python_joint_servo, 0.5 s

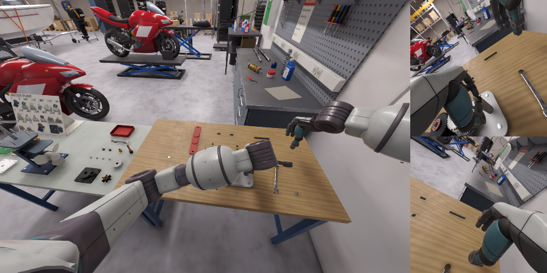R joints 112 68 -111 113 50 -58 70, 692 -365 179, 0 -1 -100, 99 -17 1, 68, tips 21 13 153, 34 102 155, 9 102 154. L joints 58 11 -67 112 10 -104 70, 567 -157 98, 0 -1 -100, -100 -1 0, 10, tips 24 -36 133, 26 -77 135, 9 -55 83. Torso joints 530. Base. Camera 157 10 670, 71 9 -70, 12 -99 0
right.servo_j([1.948, 1.181, -1.932, 1.970, 0.876, -1.012, 1.220])
right.gripper.move(0.068)
right.move_thumb(0.021, 0.013, 0.153)
right.move_index(0.034, 0.102, 0.155)
right.move_middle(0.009, 0.102, 0.154)
left.servo_j([1.010, 0.192, -1.161, 1.963, 0.171, -1.822, 1.217])
left.gripper.move(0.010)
left.move_thumb(0.024, -0.036, 0.133)
left.move_index(0.026, -0.077, 0.135)
left.move_middle(0.009, -0.055, 0.083)
torso.move(0.530)
base.move(0.000, 0.000, 0.000)

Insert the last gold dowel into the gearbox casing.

right.gripper.move(0.069)
left.servo_j([1.028, 0.193, -1.153, 1.974, 0.189, -1.839, 1.216])
left.gripper.move(0.015)
left.move_thumb(0.023, -0.032, 0.133)
left.move_index(0.025, -0.084, 0.134)
left.move_middle(0.009, -0.054, 0.090)
